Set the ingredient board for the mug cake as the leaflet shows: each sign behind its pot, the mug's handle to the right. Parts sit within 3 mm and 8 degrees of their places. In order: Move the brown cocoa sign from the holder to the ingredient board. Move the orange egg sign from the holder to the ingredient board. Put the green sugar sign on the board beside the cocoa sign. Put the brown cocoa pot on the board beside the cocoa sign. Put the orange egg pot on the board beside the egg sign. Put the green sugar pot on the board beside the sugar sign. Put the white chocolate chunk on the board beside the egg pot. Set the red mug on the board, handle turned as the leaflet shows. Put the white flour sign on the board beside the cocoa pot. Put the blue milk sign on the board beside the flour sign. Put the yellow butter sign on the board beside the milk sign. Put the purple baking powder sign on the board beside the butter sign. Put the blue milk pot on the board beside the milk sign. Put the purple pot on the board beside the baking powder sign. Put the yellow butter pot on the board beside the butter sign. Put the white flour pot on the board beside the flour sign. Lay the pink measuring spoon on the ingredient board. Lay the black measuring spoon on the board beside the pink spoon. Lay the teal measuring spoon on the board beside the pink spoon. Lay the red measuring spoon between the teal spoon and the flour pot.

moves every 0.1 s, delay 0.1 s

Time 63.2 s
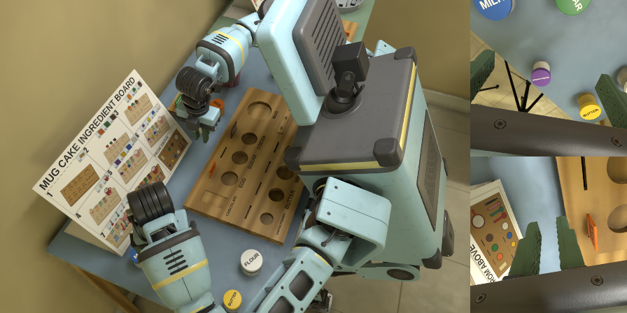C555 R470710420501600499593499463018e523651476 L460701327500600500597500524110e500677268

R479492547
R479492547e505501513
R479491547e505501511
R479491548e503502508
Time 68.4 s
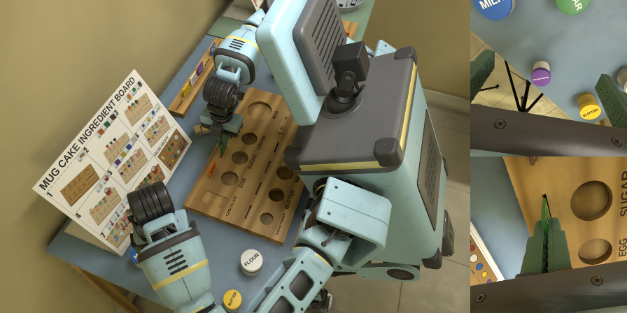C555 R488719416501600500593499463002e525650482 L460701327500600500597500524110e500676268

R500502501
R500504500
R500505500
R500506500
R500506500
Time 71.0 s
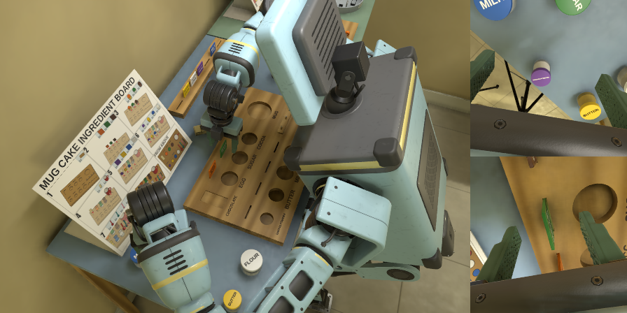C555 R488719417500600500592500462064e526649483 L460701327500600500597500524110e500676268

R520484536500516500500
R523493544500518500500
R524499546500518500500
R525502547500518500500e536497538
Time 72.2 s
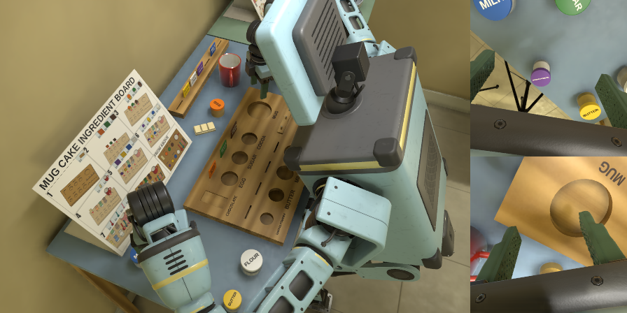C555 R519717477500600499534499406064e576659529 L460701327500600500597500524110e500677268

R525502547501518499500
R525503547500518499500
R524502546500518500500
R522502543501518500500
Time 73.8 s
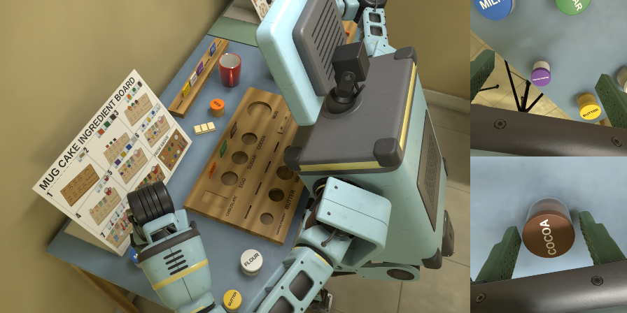C555 R536730511501600500478500402064e609678534 L460701327500600500597500524110e500677268

hold
hold
R500500500500500500460
R500500500500500500460
R500500500500500500460
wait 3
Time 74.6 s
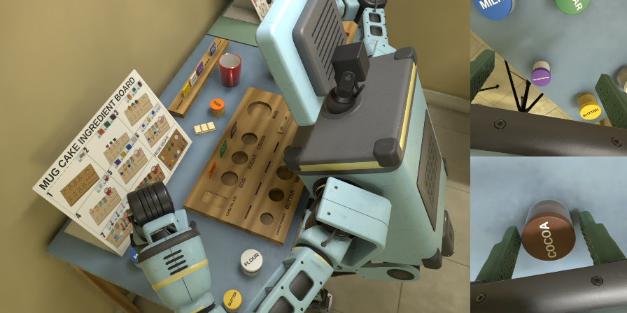C555 R536730511500600500478500402059e610678534 L460701327500600500597500524110e500677268

R500500500500500500460
R500500500500500500490
R500500500500500500490
R500500500500500500490
R500498499500499500500
R498487496500492500500
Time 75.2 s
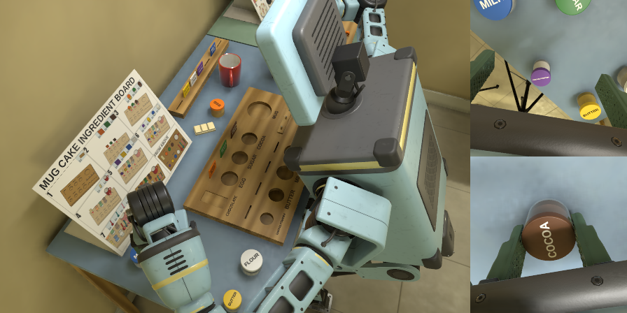C555 R536730511500600500478500402048e610678534 L460701327500600500597500524110e500677268

R496476489500485500500
R490476474500482500500
R485481460500480500500e467480501
R482488453500479499500e459477500
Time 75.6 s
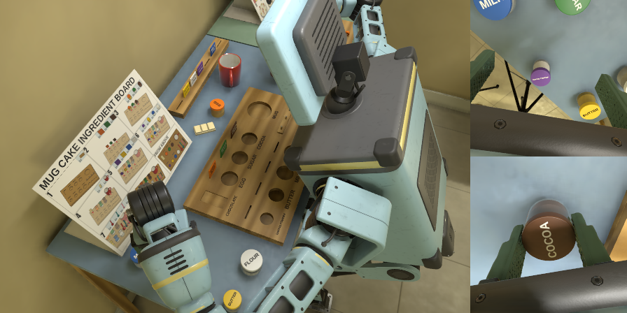C555 R533722503500600500501500400048e605675534 L460701327500600500597500524110e500677268

R482494451500479500500e456479497
R482497450499480500500e453482494
R481497449499480500500e450483491
R481497449499479500500e448483486
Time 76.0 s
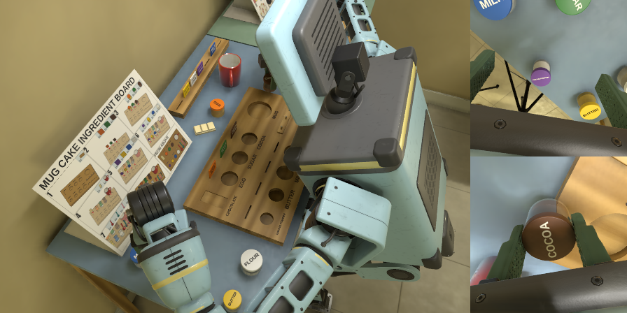C555 R526719481501600501532501405048e586665533 L460701327500600500597500524110e499677268

R481497449499479500500e448485482
R481497449499480500500e449485478
R482497449499480500500
R481497450500479501500
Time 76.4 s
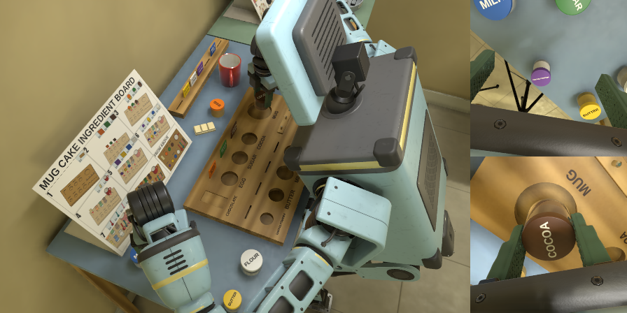C555 R517717455501600501564500423048e557657521 L460701327500600500597500524110e500676268

R481498451500479500500
R483500454499480500500e460496467
R485504459499480500500e467497469
R489509471500480500500
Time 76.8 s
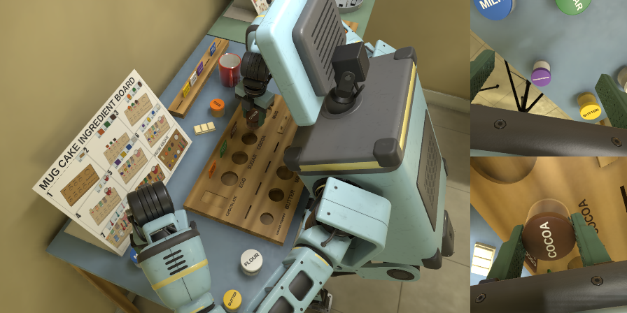C555 R511717437501600501583499444048e542655509 L460702327500600500597500524110e500677268

R494511483500481500500
R497508494499488501500
R499503499
hold
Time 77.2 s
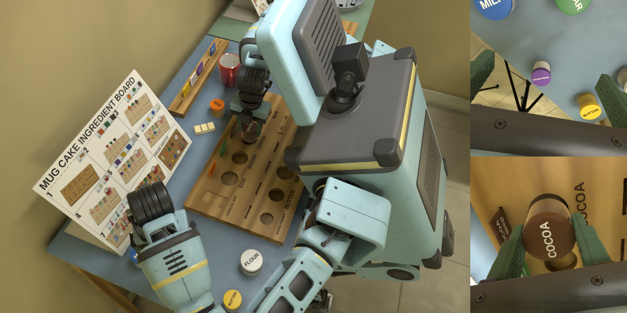C555 R508721430501600500593500464048e534657502 L460701327500600500597500524110e500677268

hold
hold
R500502501
R500504501
R500505500
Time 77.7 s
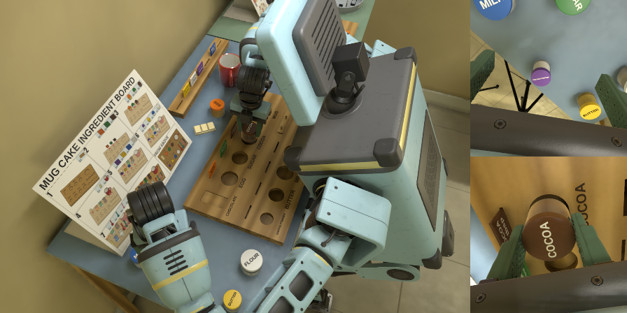C555 R508721430500600500593500463048e535657502 L460701327500600500597500524110e500677268

R500505500
R501505500
R501506500
R500506500
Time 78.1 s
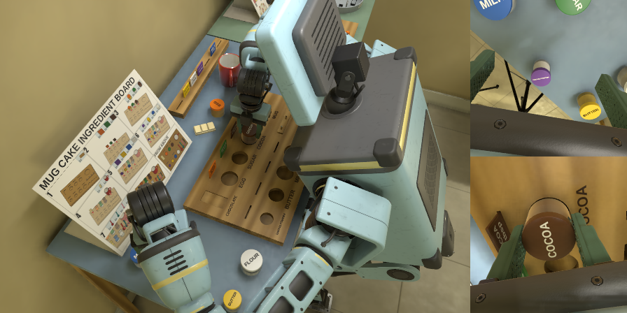C555 R508724431500600500593500463048e534659503 L460701327500600500597500524110e500677268

R499505500
R500505500
R500506500
R500505500
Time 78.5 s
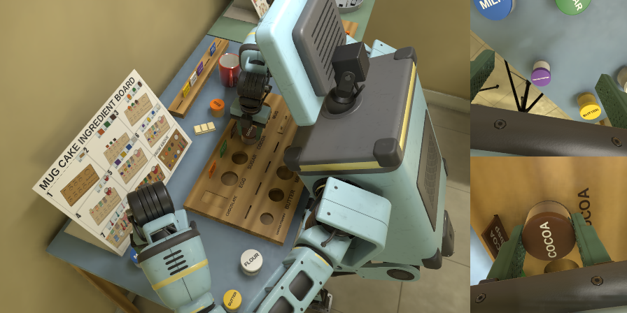C555 R508726430500600500593500463048e534660503 L460701327500600500597500524110e500677268

hold
hold
R500501500500500500515
hold
hold
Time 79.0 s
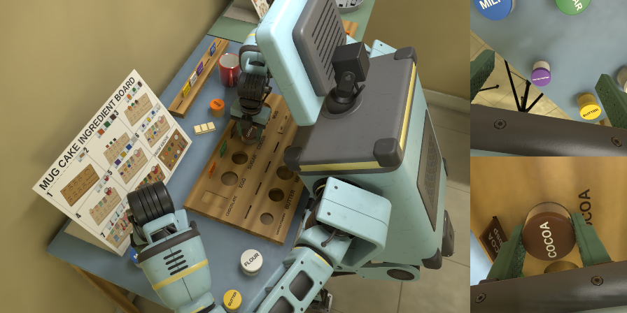C555 R508727430500600500593500463055e534661503 L460701327500600500597500524110e500677268

hold
R500493500
R500479500500499500500
R497466504500495500500
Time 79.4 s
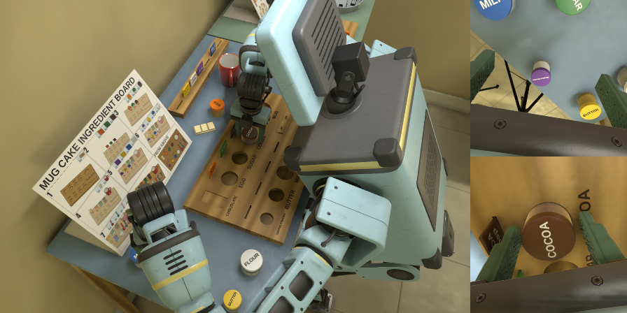C555 R508726430500600500593500463063e534660503 L460701327500600500597500524110e500677268

R490460513500489500500
R482466524500485500500e513490509
R473482535500483500500e512500512
R468497541500483500500e509510513
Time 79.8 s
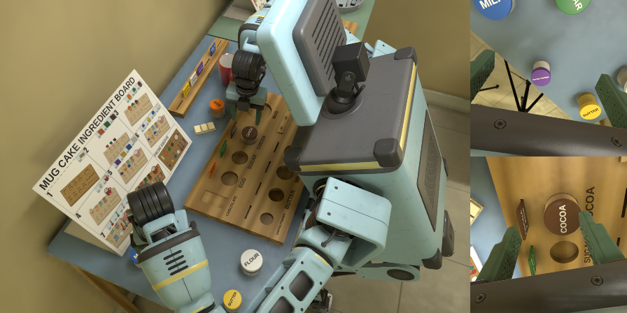C555 R504711436500600500597500477063e538655505 L460701327500600500597500524110e500676268

R466506543500483500500e506515512
R468510542501483500500e504514509
R471513539501483500500
R476515531501483500500
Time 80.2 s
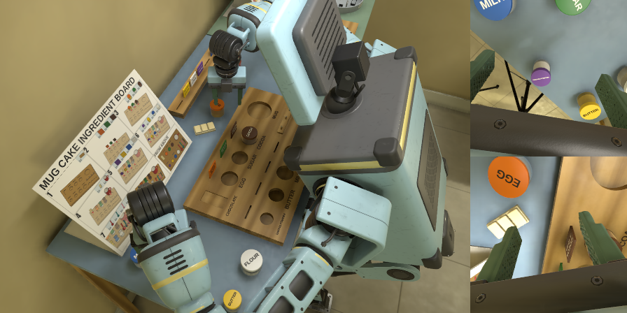C555 R489712454501600500600499503063e541660511 L460701327500600500597500524110e500676268

R483516520500483500500
R490513511500486501500
R497506505501493501500
R500501501
